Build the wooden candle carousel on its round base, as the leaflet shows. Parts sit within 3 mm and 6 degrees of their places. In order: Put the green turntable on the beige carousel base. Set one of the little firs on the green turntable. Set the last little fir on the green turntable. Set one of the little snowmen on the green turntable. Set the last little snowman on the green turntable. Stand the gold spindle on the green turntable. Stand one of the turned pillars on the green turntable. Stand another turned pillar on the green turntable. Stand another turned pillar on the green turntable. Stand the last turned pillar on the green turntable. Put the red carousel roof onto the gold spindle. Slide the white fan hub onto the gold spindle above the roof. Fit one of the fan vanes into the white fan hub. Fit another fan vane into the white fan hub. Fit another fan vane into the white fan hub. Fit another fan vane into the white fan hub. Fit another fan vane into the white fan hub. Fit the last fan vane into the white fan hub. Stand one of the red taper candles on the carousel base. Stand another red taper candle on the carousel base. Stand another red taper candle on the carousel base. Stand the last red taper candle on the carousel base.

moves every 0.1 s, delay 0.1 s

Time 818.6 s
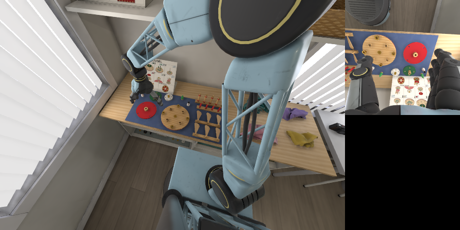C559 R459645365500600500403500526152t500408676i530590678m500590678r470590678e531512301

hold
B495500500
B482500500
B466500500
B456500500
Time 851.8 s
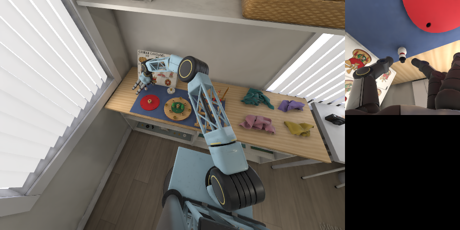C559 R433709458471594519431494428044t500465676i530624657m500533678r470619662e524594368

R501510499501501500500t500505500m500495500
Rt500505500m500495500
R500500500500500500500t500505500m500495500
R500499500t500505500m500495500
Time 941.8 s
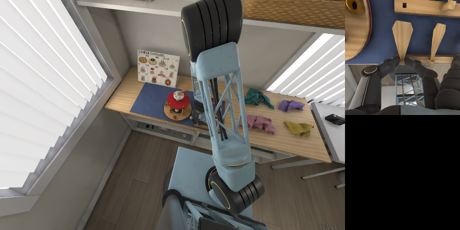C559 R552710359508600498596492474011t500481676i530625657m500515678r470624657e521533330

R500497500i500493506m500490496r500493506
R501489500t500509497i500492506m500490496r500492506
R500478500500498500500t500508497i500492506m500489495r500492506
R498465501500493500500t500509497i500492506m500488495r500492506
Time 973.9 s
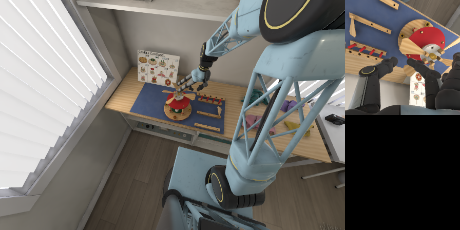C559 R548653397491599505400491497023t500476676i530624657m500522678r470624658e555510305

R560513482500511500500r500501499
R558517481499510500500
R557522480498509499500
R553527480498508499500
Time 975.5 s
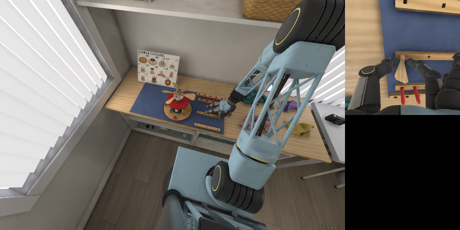C559 R601710378492600502404492526023t500476676i530624657m500522678r470625657e587535335

hold
hold
Rt500504500m500498501
R500501500500501500500t500506500m500496501
Rm500495500
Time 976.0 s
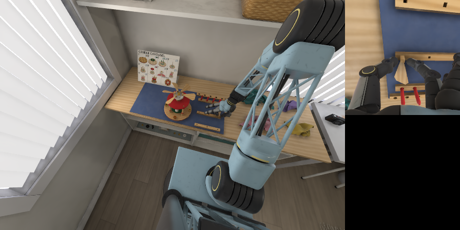C559 R601710378492600502404492526018t500478676i530624657m500520678r470625657e587535335

Rt500506500m500494500
Rt500506500m500494500
Rt500506500m500494500
Rt500502499m500496498
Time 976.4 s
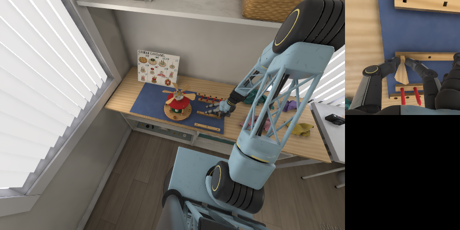C559 R601710378492600502404492526009t500484677i530624657m500515679r470625657e587535335

Rt500505497i500497503m500491495r500496503
Rt500508496i500494505m500486493r500493506
R499498500t500510496i500493506m500485494r500493506
R500492500i500492506r500492506e495495496
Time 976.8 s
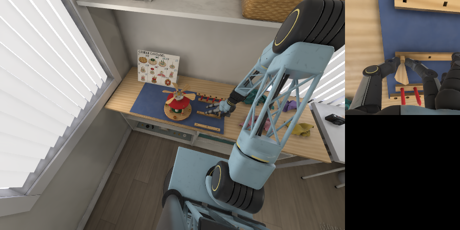C559 R601710378492600502404492526007t500484676i530620661m500514678r470619662e587535335

R499484500i500492506r500492506e491489491
R494473500500505500500i500492505r500492506e483481485
R488465499500511500500i500492505r500492505e475475480
R479462498500519500500i500492505r500492505e466474477
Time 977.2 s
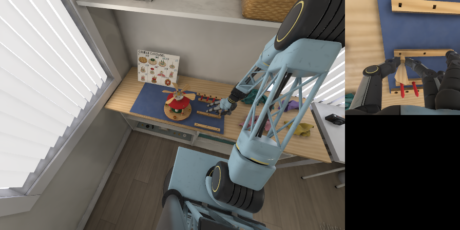C559 R599699378492600503406491534007t500484676i530610668m500514678r470609669e580528329

R472464498500525500500i500492505r500492505e460475476
R470468499500526500500i500492504r500492504e459478478
R471473499500525500500i500492504
R473477499500524500500i500493504r500496502
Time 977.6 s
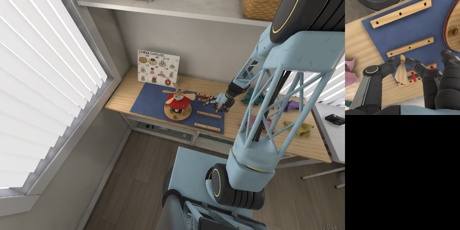C559 R586685377494600507426491566007t500484676i530600673m500514678r470599674e564518319

R473479500500524500500r500495502
R473480500500523500500e473489481
R474481499500523500500e481489480
R475481500500523500500e486490479
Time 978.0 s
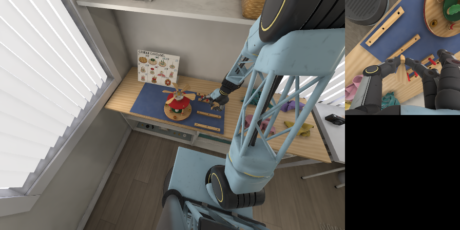C559 R575676377497600509453490588007t500484676i530596676m500514678r470595676e553513310

R475482500500522499500e488491481
R474484501499522499500e485493482
R474484501500522500500e480494484
R474484501500522500500e478496484
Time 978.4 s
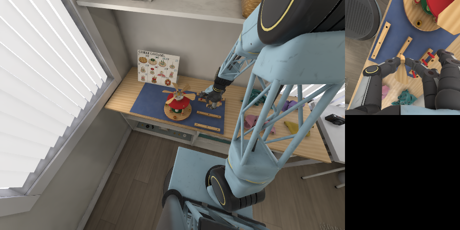C559 R564669377500600510485491598007t500484676i530596676m500514678r470594676e545509302

R474484501500522500500e478496485
R474485502500523500500
R473485504500523500500
R471486504499524499500
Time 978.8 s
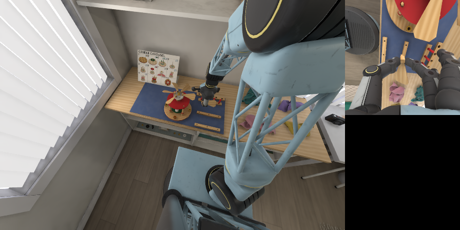C559 R552662378504600509519490598007t500484676i530596676m500514678r470594676e536508295

R469486505499526499500
R467487507500527499500
R465488509500529500500
R462489512499532500500
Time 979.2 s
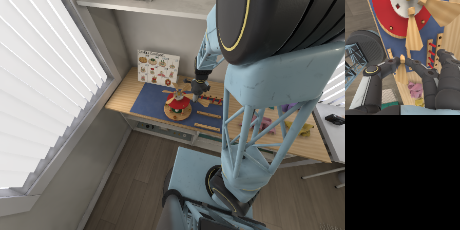C559 R538656381508600506556491582007t500484676i530596676m500514678r470594676e526509292

R457491516499535500500
R455495519499537499500
R459500518499534499500e458521510
R466506516500528500500e464521511
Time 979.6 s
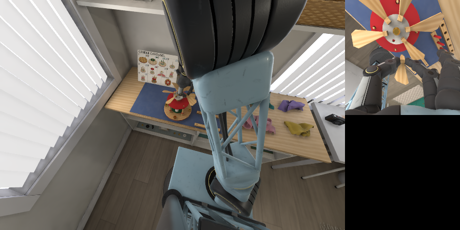C559 R520654388510599499590491543007t500484676i530596676m500514678r470594676e509517295

R478510510500518501500
R490512505500508501500
R498510502
R500506500500500500500
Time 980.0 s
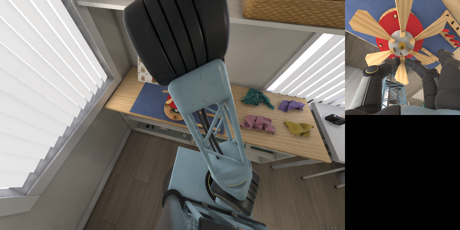C559 R514658391510600497596491527007t500484676i530596676m500514678r470594676e501522299

hold
hold
R501500500
hold
hold
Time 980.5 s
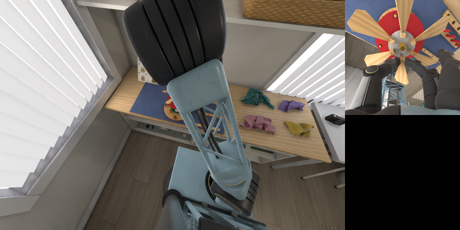C559 R514659391510599497596491527007t500484676i530596676m500514678r470594676e501522299

R501500500501500501500
R501501499502500502500
R501503499501500502500
R500504500
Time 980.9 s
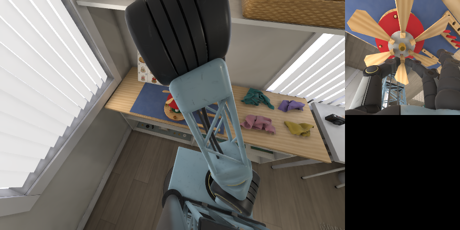C559 R514660391508600499596493527007t500484676i530596676m500514678r470594676e503521299

R500505500
R501505500
R501505499
R500506500
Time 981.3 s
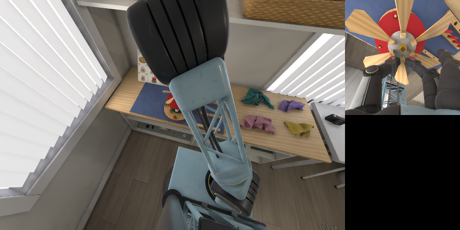C559 R514662391507600499596493527007t500484676i530596676m500514678r470594676e502522300

R500505500
R500505500
hold
hold
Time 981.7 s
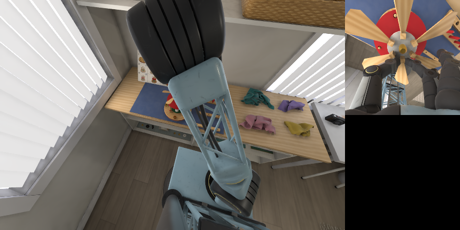C559 R514664391508600499596493527007t500484676i530596676m500514678r470594676e502523301

hold
hold
R500500500500502500500
R499500499500504500500
